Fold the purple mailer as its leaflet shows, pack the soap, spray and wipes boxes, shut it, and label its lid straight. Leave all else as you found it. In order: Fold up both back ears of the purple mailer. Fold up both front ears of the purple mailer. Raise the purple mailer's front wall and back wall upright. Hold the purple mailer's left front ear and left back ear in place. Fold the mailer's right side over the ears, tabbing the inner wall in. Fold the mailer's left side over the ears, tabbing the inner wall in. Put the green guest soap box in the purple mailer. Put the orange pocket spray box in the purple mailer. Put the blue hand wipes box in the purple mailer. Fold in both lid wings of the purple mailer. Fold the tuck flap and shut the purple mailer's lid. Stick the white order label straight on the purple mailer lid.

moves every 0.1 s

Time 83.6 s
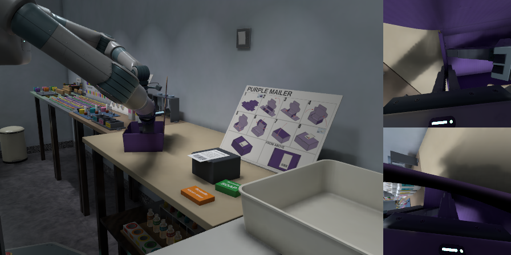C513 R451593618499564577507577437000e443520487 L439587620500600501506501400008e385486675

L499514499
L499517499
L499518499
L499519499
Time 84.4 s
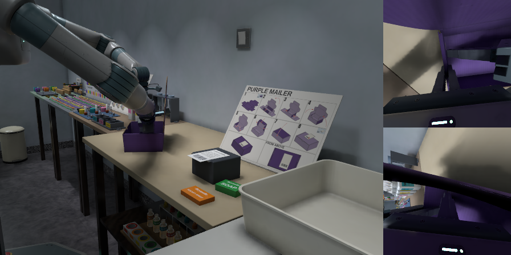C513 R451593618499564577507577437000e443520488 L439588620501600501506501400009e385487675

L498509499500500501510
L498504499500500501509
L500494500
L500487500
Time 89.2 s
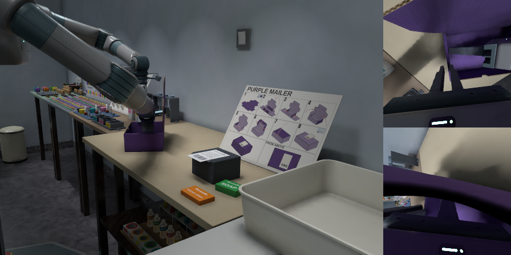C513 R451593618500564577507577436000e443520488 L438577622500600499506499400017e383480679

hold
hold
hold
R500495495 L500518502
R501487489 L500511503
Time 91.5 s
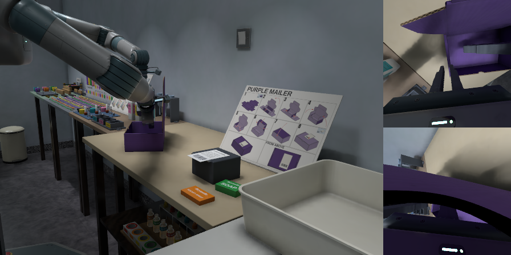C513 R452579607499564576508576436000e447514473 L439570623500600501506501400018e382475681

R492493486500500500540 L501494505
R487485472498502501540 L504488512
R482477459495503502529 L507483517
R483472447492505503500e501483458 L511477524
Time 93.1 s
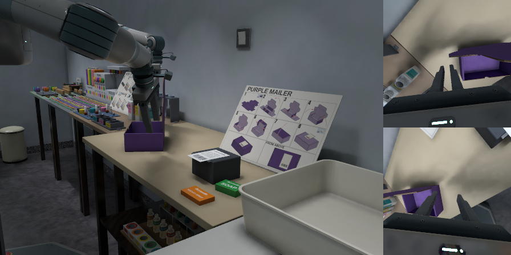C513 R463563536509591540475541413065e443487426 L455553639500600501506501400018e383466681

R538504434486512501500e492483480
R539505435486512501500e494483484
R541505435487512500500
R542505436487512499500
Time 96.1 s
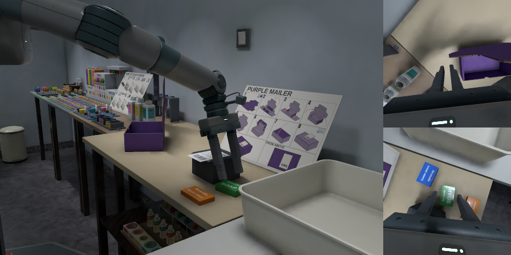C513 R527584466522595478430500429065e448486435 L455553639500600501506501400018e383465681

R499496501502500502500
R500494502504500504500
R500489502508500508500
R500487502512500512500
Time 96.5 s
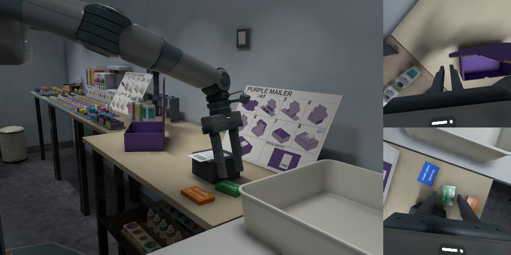C513 R527583467519596481430500429065e448486435 L455553639500600501506501400018e383465681

R497490500515500515500
R495496498516500516500
R494506497512500512500
R495513497
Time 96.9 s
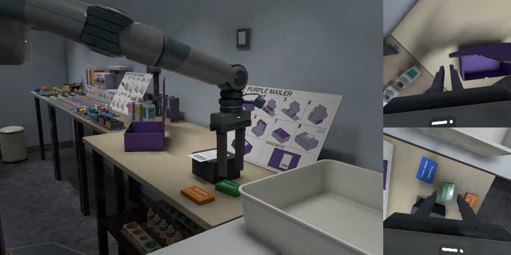C513 R526581466503600496430499429065e449486437 L455553639500600501506501400018e383465681

R496513499
hold
hold
hold
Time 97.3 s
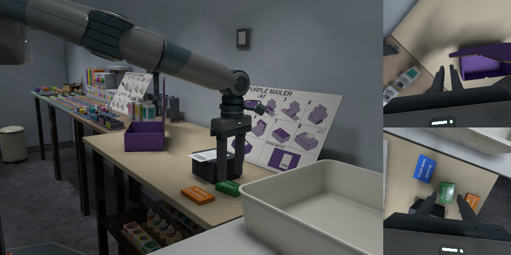C513 R526585466500600499430499429065e449488439 L455553639500600501506501400018e383465681

hold
R498504500500500500496
R498510500
R497517500
R498521500
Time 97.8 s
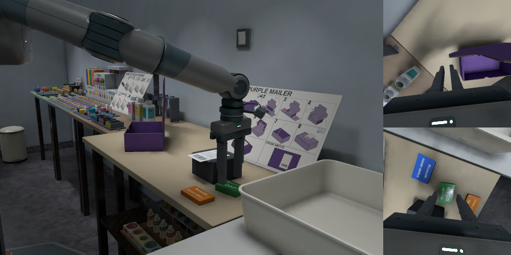C513 R525588465500600499430499429061e449489440 L455553639500600501506501400018e383465681

R498521501
R498519501
R498512500
hold
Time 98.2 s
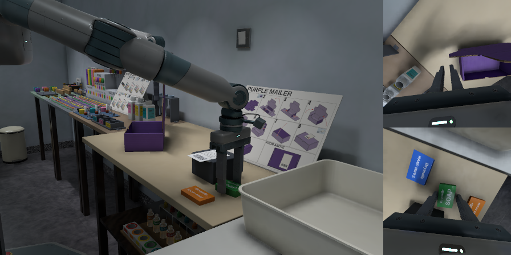C513 R525594466500600499430499429061e449493443 L455553639500600501506501400018e383465681

hold
hold
hold
R498499500500501500496
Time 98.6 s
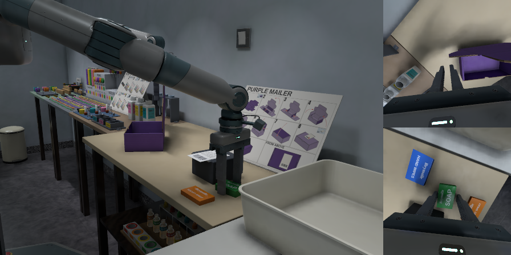C513 R525595465500600499430499429059e449493443 L455553639500600501506501400018e383465681

hold
R498498500500500500496
hold
R499498500500500500496
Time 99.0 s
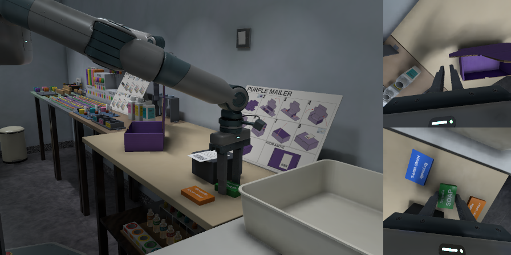C513 R525595465500600499430499429050e449493443 L455553639500600501506501400018e383465681

hold
R499498501500500500496
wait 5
R498498500
hold
hold
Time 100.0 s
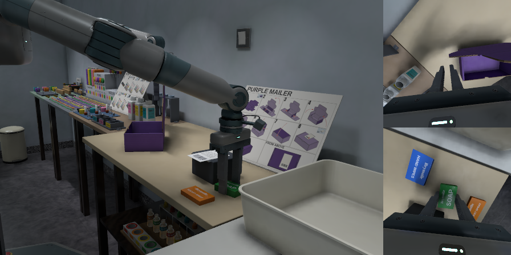C513 R525595466500600499430499429050e450493444 L455553639500600501506501400018e383465681

R498491500
R498482499
R498466498
R496451495
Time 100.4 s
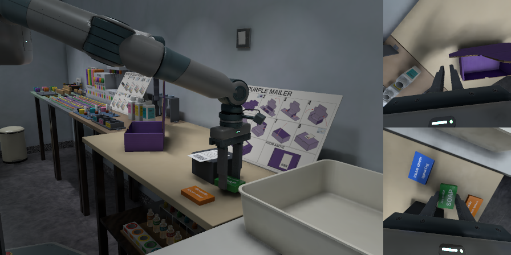C513 R525589465500600499430499429050e449491441 L455553639500600501506501400018e383465681

R491440490500498500500
R483436487501496500500
R470439489501494500500
R458447496501492500500
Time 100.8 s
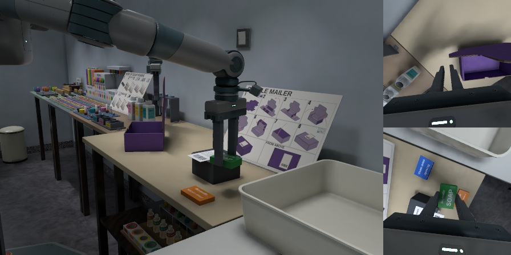C513 R520570462501600499433500426050e446481428 L455553639500600501506501400018e383465681

R448459509500490501500
R443471523500490501500
R443481536500489501500
R444488545500490501500
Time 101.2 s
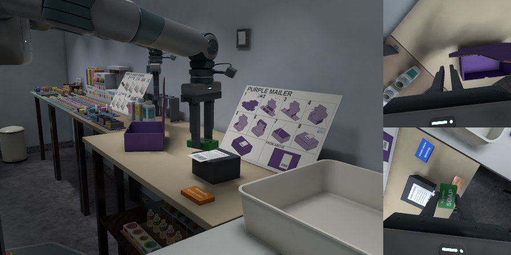C513 R503561468501600499441500419050e438475416 L455553639500600501506501400018e383465681

R447492551500489501500e502499502
R449495555500490501500e507501509
R452497558501489501500e512503516
R454498559501490501500
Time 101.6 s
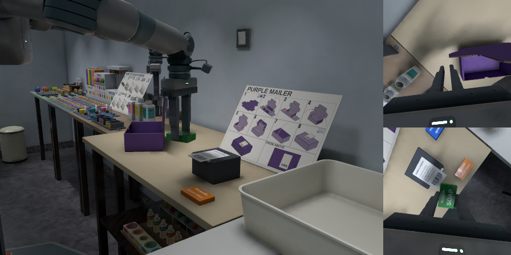C513 R488560485501600499451500413050e439475416 L455553639500600501506501400018e383465681

R456499560501490501500
R458499561500490501500
R460499562500489500500
R461500563500489500500
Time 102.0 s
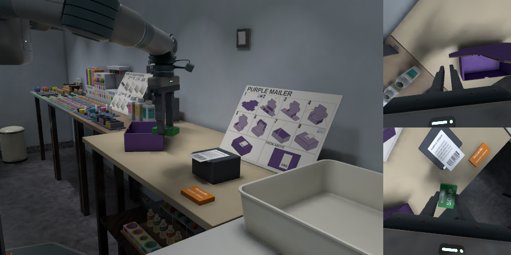C513 R475560504501600499461500408050e444478424 L455553639500600501506501400018e383465681

R462500563500489500500
R463500563500490500500e523512548
R464500564501490500500e523510554
R466501564501490500500
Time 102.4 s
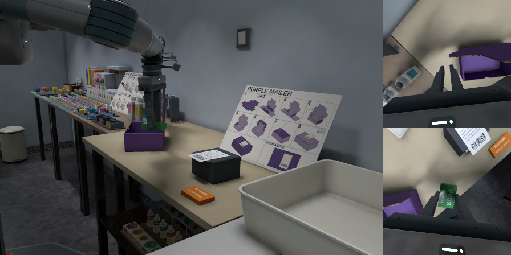C513 R464560524501600499472500404050e451481439 L455553639500600501506501400018e383465681

R467502565501489501500
R468502565500490501500
R469503566500490500500
R470505566500490500500
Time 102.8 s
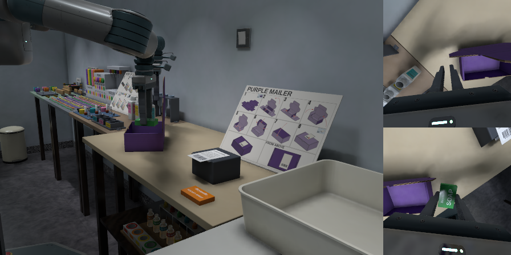C513 R454561545500600499483499402050e457485458 L455553640500600501506501400018e383465681

R472507567501489500500
R475509567501489500500
R479514566501489500500
R484521563501490499500
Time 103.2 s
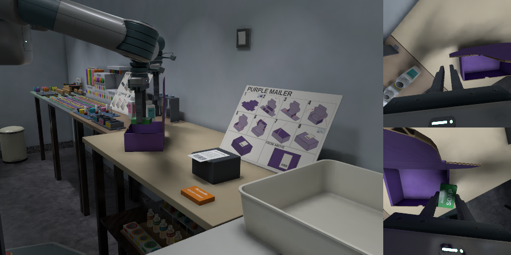C513 R447565566500600499495499400050e459489480 L455553640500600501506501400018e383465681

R493534550501490499500
R502547534501490499500
R508555516
R510556503501495500500
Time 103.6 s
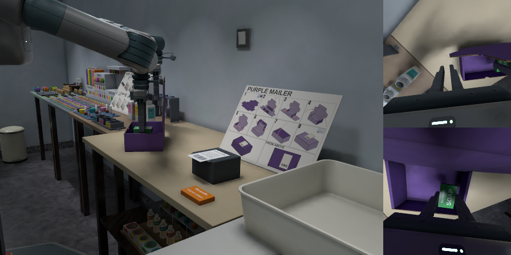C513 R447579578500600499504499400050e456496494 L455553640500600501506501400018e383465681

R507548497
R504537495
R501526497
R500519498
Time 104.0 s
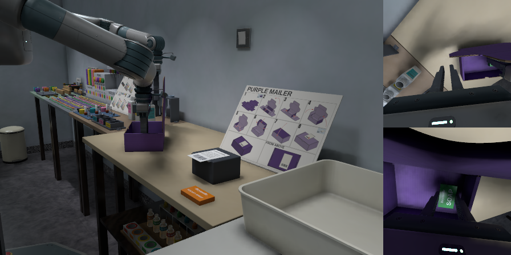C513 R448591577500600500506500400050e453502494 L455553640500600501506501400018e383465681

hold
R500506499
L499499499
hold
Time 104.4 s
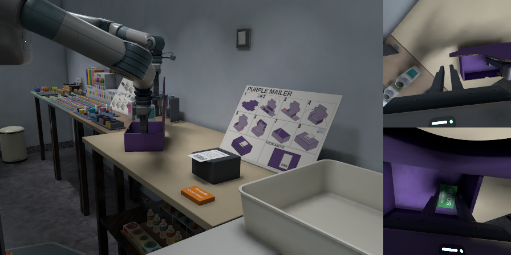C513 R448593577500600500506500400050e452504495 L455553640500600501506501400018e383465681

hold
R500502499500500499510 L499499503
R500500499500500499506 L498499508
R500494499 L497499518
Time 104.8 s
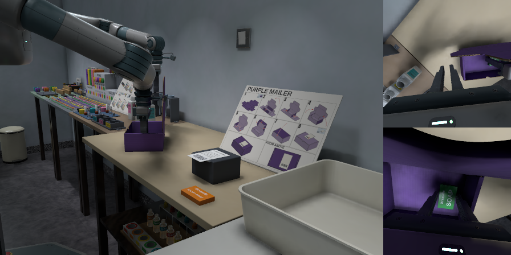C513 R448594577501600500506500400055e452504495 L455553641500600501506501400018e383466682

R499482500500500500500 L497498527
R495466504 L496498533
R492452507 L497498534
R489443501 L498499529
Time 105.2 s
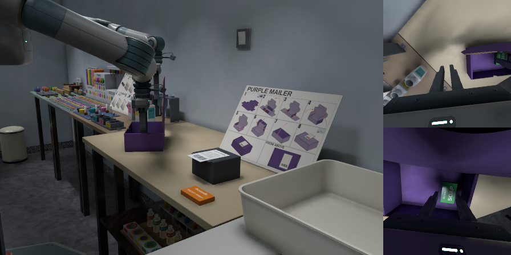C513 R447584578501600500506500400056e454500495 L454553651500600500506500400018e379466685

R489440491 L499499521
R494450470501503501500 L499499512
R502462452501505501500
R509476437502509502500
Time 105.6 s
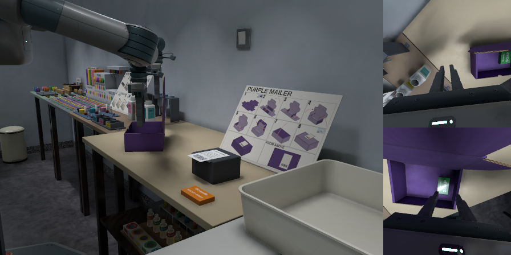C513 R446568569501600501503501400056e458492488 L454553656500600500506500400018e377466686

R514486432503513503500
R517493430503515504500
R519497430503516504500
R521500431503516504500
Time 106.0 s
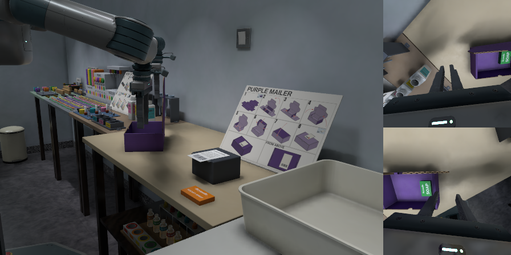C513 R452566548497600505487504401056e457489463 L454553656500600501506501400018e376466686

R523501432503516504500
R524503432503516504500
R525504432503516504500
R526506433503516504500
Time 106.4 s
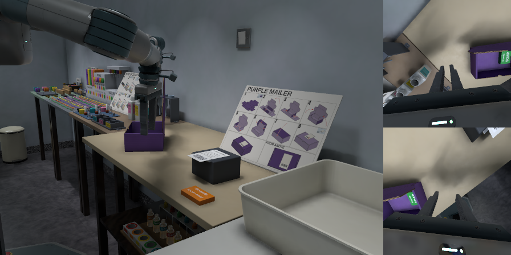C513 R459567527494599509469507405056e450487440 L454553656500600501506501400018e376466686

R527506433503516505500
R529507434503516505500
R529508434502516505500
R530508435502516505500
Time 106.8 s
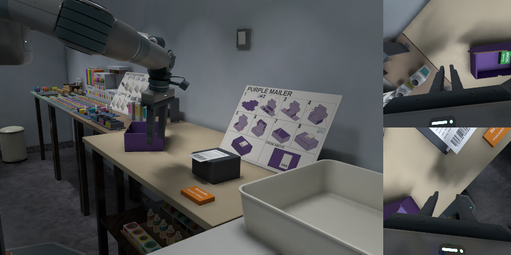C513 R469570506490599514453507412056e441484423 L454553656500600501506501400018e377466686

R531508436502516505500
R532509436502516505500e482492475
R533510438502516505500e486493481
R534511438501516505500
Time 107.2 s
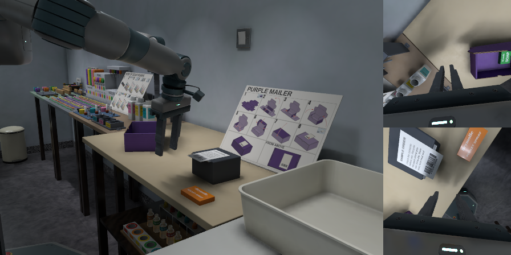C513 R479573486487597518438506422056e435482413 L454553656500600501506501400018e377466686

R535512440501516505500
R537513440501516505500
R538514442501516506500
R538516446501515506500
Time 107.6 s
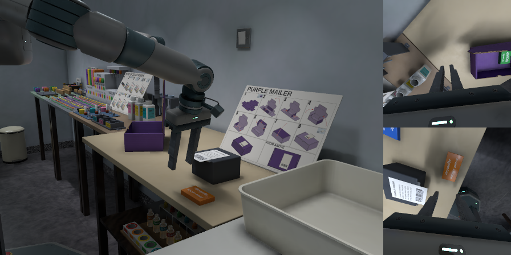C513 R491578467483596522425502434056e433482411 L454553655500600501506501400018e377466686

R536518453501513505500
R528519465500509503500
R520517477500505501500
R510511488
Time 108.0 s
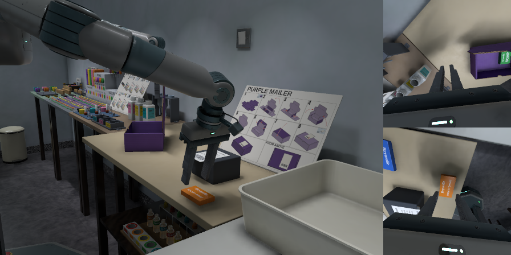C513 R501584456482595525419500442056e436486417 L454553655500600501506501400018e377466686

R504505495
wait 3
R499499501
hold
R499499501
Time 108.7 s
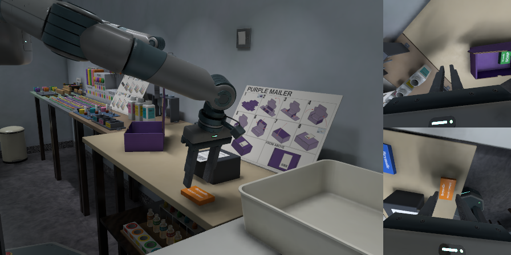C513 R501585455482595525419500442056e437487418 L454553655500600501506501400018e377466686

R500499501
hold
R499499501
R499499501
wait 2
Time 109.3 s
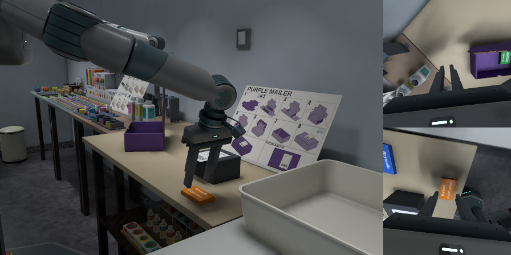C513 R502585455482595525419500442056e437488418 L454553655500600501506501400018e377466686

R498504501500500500508
R498509501
R498516501
R498520501
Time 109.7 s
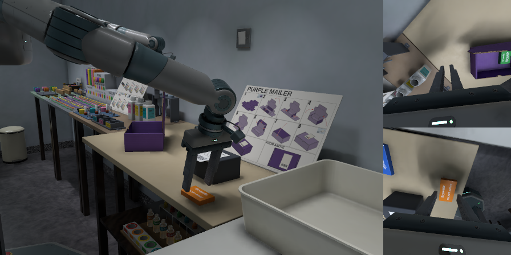C513 R501588456482595525419500442064e437489420 L454553655500600501506501400018e377466686

R498519500
R499516500
R498510500
hold
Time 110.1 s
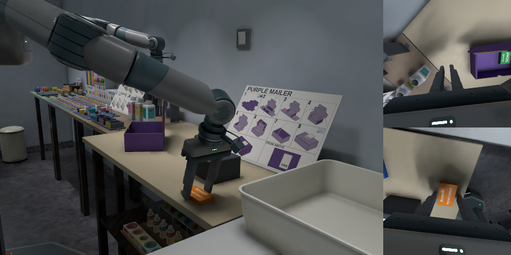C513 R501594456482595525419500442064e438492422 L454553655500600501506501400018e377466686

hold
R499499500
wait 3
R499498501500500500496
hold
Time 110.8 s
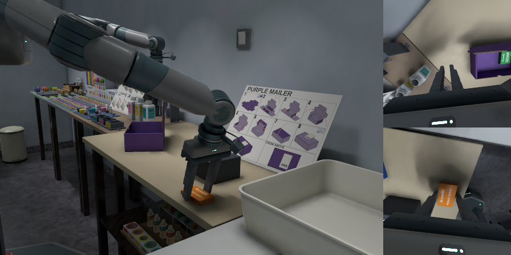C513 R501594456482595525419500442060e438493422 L454553656500600501506501400018e377466686

R499498501500500500496
hold
R499499500500500500496
hold
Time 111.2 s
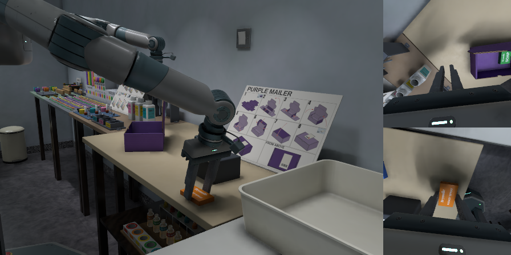C513 R501594456482595525419500442053e438493422 L454553655500600501506501400018e377466686

R499499500500500500496
hold
hold
R498499500500500500496
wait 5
R498499500
hold
hold
R498491500
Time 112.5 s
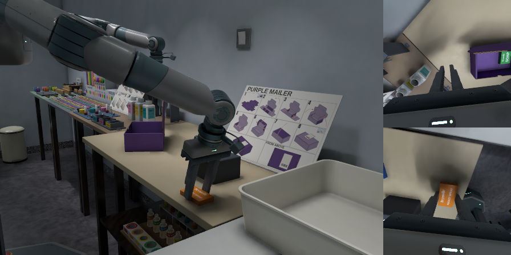C513 R501594455482595525419500442051e438493422 L454553656500600501506501400018e377466686

R495484502499501500500
R485474511498505500500
R472468522497511500500
R460466532496517500500
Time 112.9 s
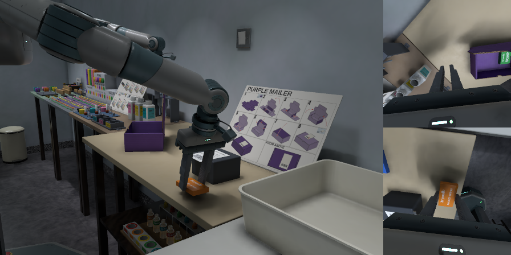C513 R498588458483596523416498446051e435488416 L454553655500600501506501400018e377466686

R454467540495521500500e482475470
R452469545495523500500
R453471549495525501500
R454473552496525501500
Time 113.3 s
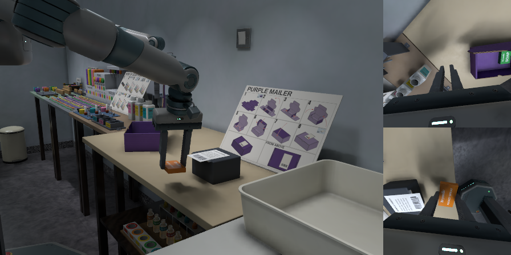C513 R482577473490597520404496471051e429481407 L454553656500600501506501400018e377466686

R456474554496525500500
R458475556496525500500
R461475557496526499500
R464476560497526499500
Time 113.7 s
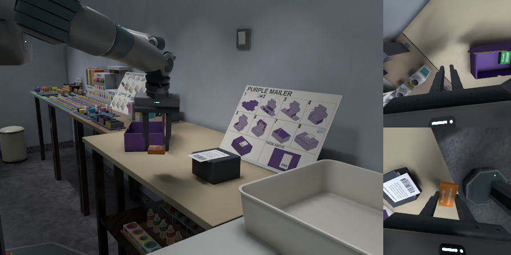C513 R469570490496598518400496498051e430480407 L454553655500600501506501400018e377466686

R466478562497526499500e523508527
R469481563498526499500e528511536
R471483565498526499500
R474485566498526498500
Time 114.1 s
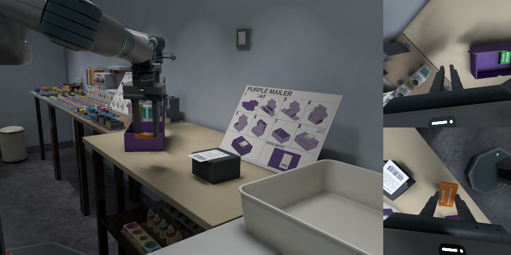C513 R460564510502599515403498526051e437483417 L454553656500600501506501400018e377466686

R477487568499526498500
R480490569499526498500
R482493570500525498500
R484496570500525497500e527523577
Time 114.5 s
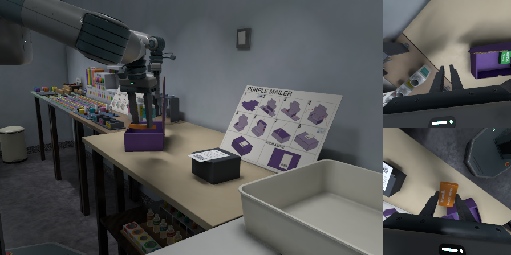C513 R454561532508599512414500551051e447490436 L454553656500600501506501400018e377466686

R486499571500526497500e523523580
R487503571500526496500e518523583
R489506571501526496500
R490510570502525496500
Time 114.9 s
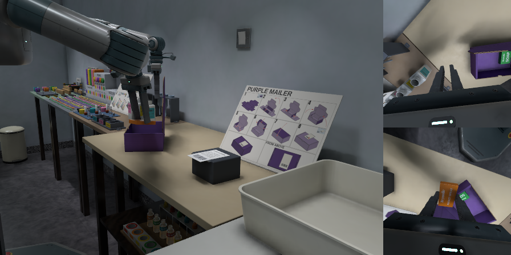C513 R450563554514599509432503573051e454497461 L454553656500600501506501400018e377466686

R492513569502525496500
R493516568503525496500
R493520568503525495500
R494523567503525495500
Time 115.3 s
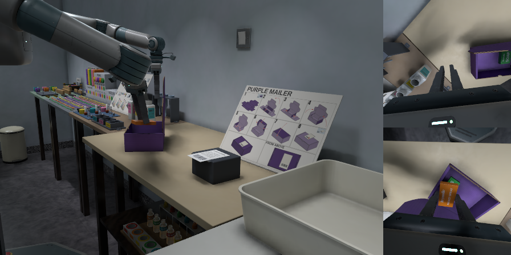C513 R448568576520598506455504589051e452506486 L454553656500600501506501400018e377466686

R494526565504525495500
R495529563504525494500
R496532561505524494500
R496536556504522495500
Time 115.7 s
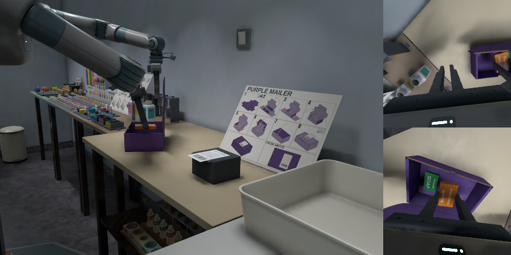C513 R447578597527596503481502598051e444513508 L454553656500600501506501400018e377466686

R496538548504518496500
R497535533503512497500
R498531518
R500524506
